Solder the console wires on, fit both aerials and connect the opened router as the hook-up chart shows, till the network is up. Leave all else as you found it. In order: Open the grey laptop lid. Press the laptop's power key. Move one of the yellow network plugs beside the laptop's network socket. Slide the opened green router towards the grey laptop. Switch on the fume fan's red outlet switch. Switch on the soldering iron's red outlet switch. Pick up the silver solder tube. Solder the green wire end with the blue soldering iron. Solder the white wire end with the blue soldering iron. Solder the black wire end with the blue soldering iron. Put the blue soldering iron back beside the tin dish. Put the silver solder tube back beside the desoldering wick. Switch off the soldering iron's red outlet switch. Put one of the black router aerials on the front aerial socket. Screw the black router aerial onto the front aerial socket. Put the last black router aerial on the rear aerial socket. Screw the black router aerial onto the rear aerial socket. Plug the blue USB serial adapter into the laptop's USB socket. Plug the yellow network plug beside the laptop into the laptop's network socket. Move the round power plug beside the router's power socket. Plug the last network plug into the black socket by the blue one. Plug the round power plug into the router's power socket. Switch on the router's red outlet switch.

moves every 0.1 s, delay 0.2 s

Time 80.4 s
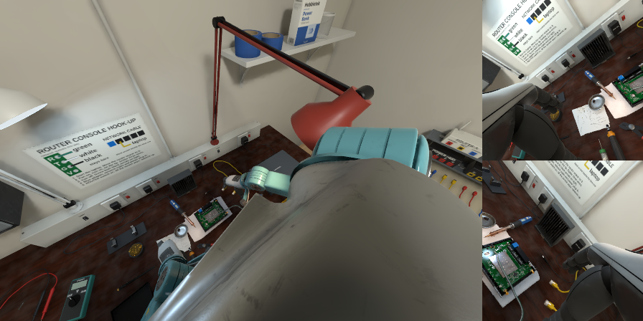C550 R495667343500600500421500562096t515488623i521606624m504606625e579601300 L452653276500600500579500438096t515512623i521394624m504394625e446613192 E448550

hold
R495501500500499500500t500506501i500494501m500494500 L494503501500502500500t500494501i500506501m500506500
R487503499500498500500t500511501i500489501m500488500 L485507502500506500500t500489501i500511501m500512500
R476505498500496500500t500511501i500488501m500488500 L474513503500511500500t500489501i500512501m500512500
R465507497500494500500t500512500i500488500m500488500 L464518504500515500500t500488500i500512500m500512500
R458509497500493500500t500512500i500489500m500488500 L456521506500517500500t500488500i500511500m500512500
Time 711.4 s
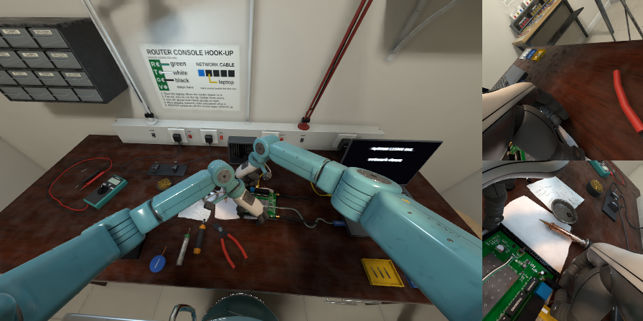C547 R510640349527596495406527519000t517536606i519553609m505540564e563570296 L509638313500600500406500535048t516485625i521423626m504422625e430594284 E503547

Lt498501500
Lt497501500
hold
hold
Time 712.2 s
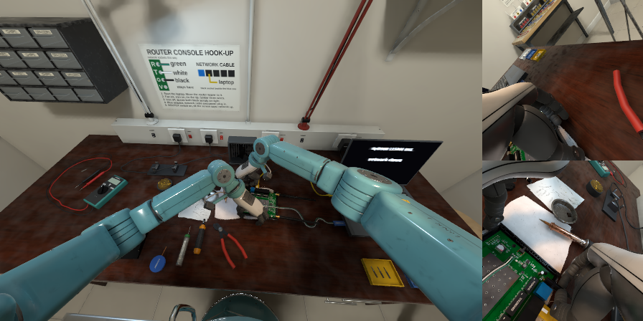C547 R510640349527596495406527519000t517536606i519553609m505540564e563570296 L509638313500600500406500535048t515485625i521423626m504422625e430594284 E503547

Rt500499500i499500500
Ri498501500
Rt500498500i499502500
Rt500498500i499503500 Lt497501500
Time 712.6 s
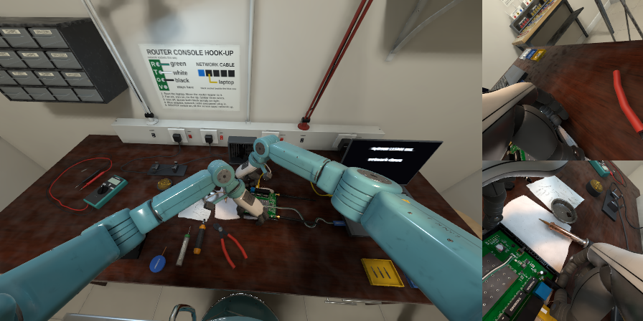C547 R510640349527596495406527519000t517535607i520554609m505540564e563570296 L509638313500600500406500535048t515485626i521423626m504422625e430594284 E503547

Rt500495500i499506500m500500501 Lt498501500
Rt500491500i498510499m500501505
Rt501493500i499508499m501501506 Lt499501500
Rt501498500m501501506 Lt500501500
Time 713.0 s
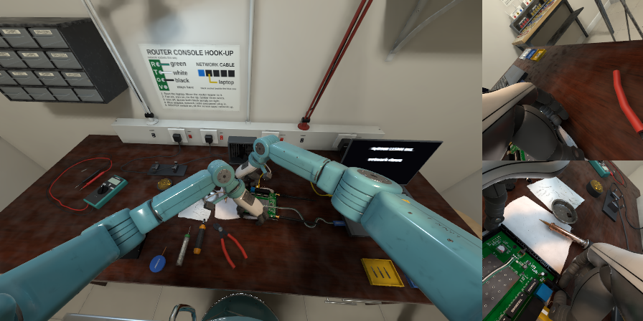C547 R510640349527596495406527519002t516532606i519558609m505540564e563570296 L509638313500600500406500535048t514486626i521423626m504422625e430594284 E503547

Rt501502500m501502505 L500500500t501501500
R500492501m500502505 L499494497
R500483501 L499485494t501501500
R501473500500501500500t500501500m500501502 L497476491500499500500t499501500
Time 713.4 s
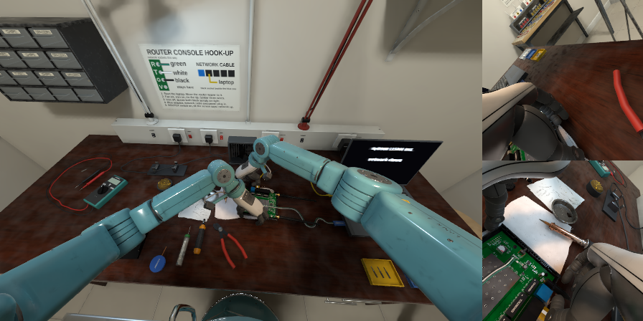C547 R510640349527596495406527519010t517528606i518565608m507542571e563570296 L509638313500600500406500535048t515486626i521423626m504422625e430594284 E503547

R503469499500503501500 L494471490500496500500t498500500
R507470500502509502500e525487503 L486473494500488500500
R513476500503516503500 L476478500500479500500
R518483500503523504500 L470484504499473500500
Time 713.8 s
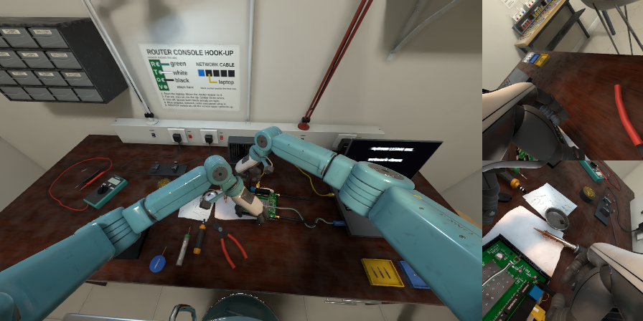C547 R510628349526597495406526523010t517529606i518565608m506543574e571565297 L507628310500600501405499531049t514487626i521423626m504422625e424593284 E503547

R522488499504527505500 L468487506499470499500
R524490499505529505500 L468488507500469500500
R524490499505530505500 L468488508500469500500
R523490499505530505500 L468488508500470500500
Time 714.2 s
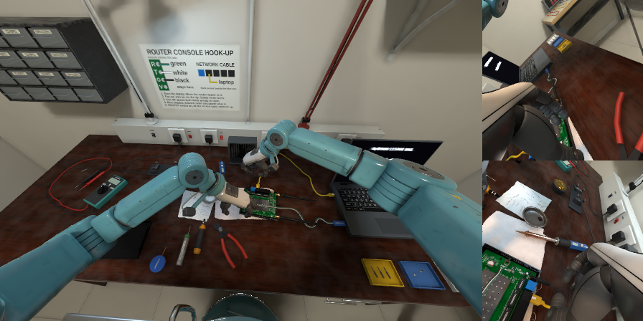C547 R518621349518598493418519554010t517529606i518565608m507543574e587565294 L494621311500600500400500491049t513486626i521423626m504422625e410594276 E503547

R523491499505530506500 L467488508500470500500
R524491499505530506500 L467488507500469500500e484501481
R523491499505530505500 L468488507500469500500
R519492499504525504500 L468488507500469501500
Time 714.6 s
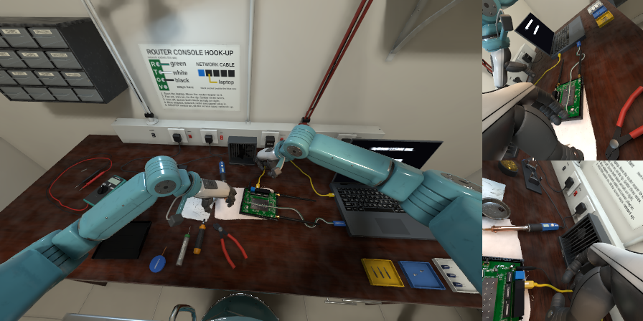C547 R528617349507600495448508585010t517529606i518565608m507543574e598567287 L481616315500600501414501449049t513486626i521423626m504422625e401593267 E503547

R514494499503518503500 L467488508500469501500
R509497499502511502500 L468489508500470500500
L469489507500471500500
L474491506500475500500
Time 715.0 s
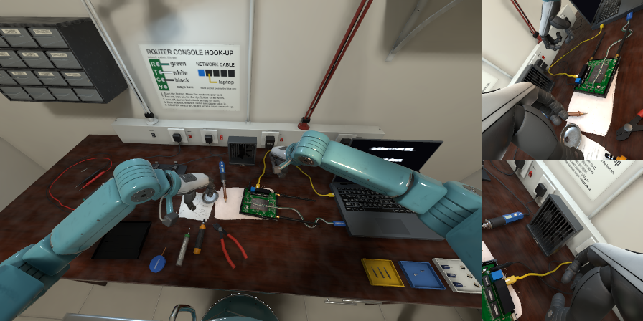C547 R535614348500600500478500598010t517529606i518565608m506543574e602568284 L467610318500600501445501416049t513486626i521423626m504422625e397593262 E503547

L480493505499481500500
L489496503499489501500
L496498501500496501500
hold
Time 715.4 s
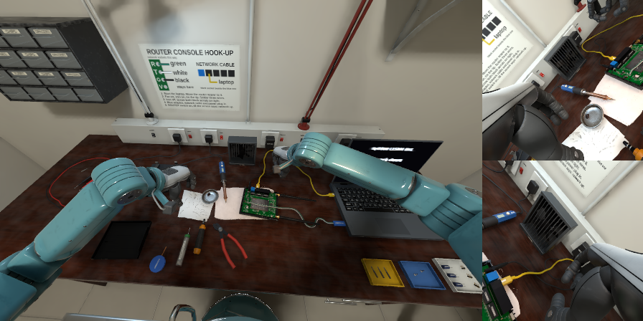C547 R535614348500600500480500598010t517529606i518565608m507543574e602568284 L457607320501600500475500403049t513486626i521423626m504422625e396593261 E503547

hold
hold
hold
hold
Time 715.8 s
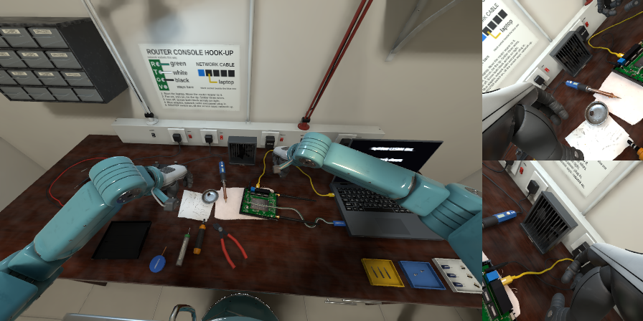C547 R535614348500600500480500598010t517529606i518565608m507543574e602568284 L456606320500600500477500403049t513486626i521423626m504422625e396593261 E503547

hold
hold
hold
hold
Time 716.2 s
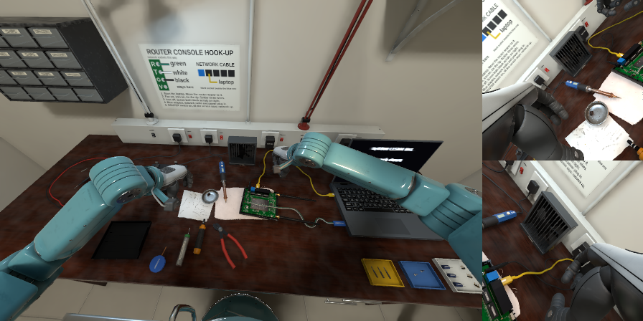C547 R535614348500600500480500598010t517529606i518565608m507543574e602568284 L456606320500600500477500403049t513486626i521423626m504422625e396593261 E503547

hold
hold
hold
hold
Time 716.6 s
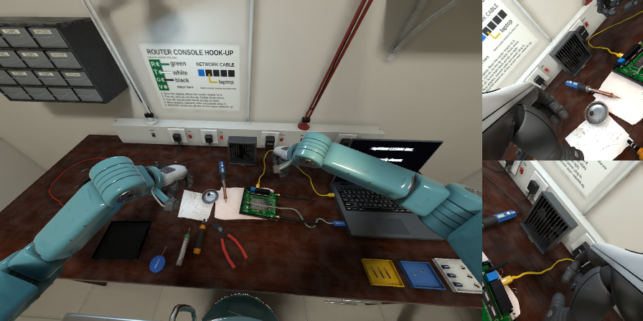C547 R535614348500600500480500598010t517529606i518565608m506543574e602568284 L456606320500600500477500403049t513486626i521423626m504422625e397593261 E503547

hold
hold
hold
hold
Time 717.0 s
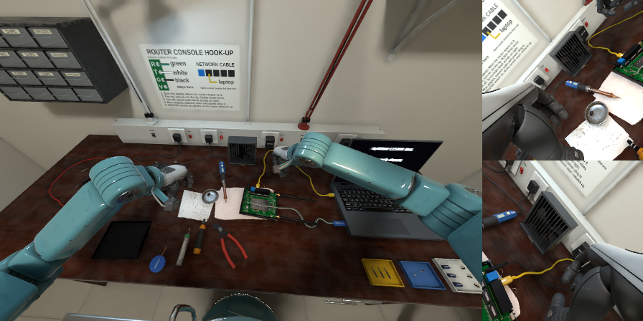C547 R535614348500600500480500598010t517529606i518565608m507543574e602568284 L456606320500600500477500403049t513486626i521423626m504422625e397593261 E503547

hold
hold
hold
hold
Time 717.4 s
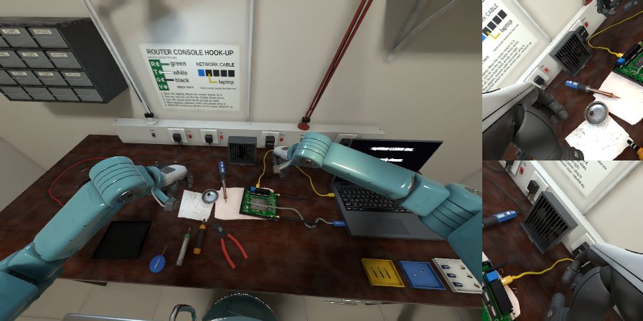C547 R535614348500600500480500598010t517529606i518565608m506543574e602568284 L456606320500600500477500403049t513486626i521423626m504422625e397593261 E503547

hold
hold
hold
hold
